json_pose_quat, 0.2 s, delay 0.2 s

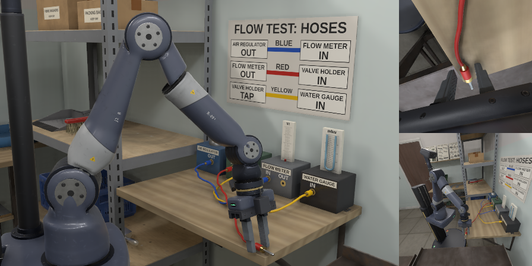R 467 -99 875, 10 -24 -97, 93 38 0, 34. Base. Camera 82 -961 1345, 26 94 -21, 96 -27 1
{"arm": {"position": [0.467, -0.099, 0.875], "rotation": [0.108, 0.553, 0.823, -0.072], "gripper": 0.034}, "base": [0.000, 0.000, 0.000]}

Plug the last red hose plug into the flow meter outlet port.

{"arm": {"position": [0.468, -0.100, 0.874], "gripper": 0.000}}
